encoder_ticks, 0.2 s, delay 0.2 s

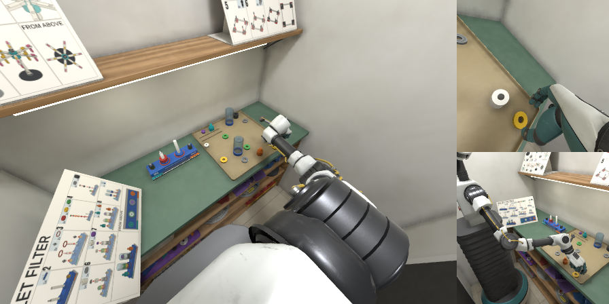R joints 5 47 70 13 -66 71, 374 -673 68, -1 0 -100, 25 -97 0, 49, tips 15 14 124, 23 79 125, 6 79 125, -10 40 66, -21 39 59. Torso joints 442. Base. Head -38 50. Camera 52 -54 720, 50 -39 -77, -62 -79 0
2108,2587,2846,2190,1291,2856,49,15,14,124,23,79,125,6,79,125,-10,40,66,-21,39,59,442,0,0,2048,1615,2617

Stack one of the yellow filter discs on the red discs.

2127,2554,2789,2159,1334,2846,49,15,15,124,23,79,125,6,80,125,-10,40,66,-21,39,59,441,0,0,2048,1615,2617
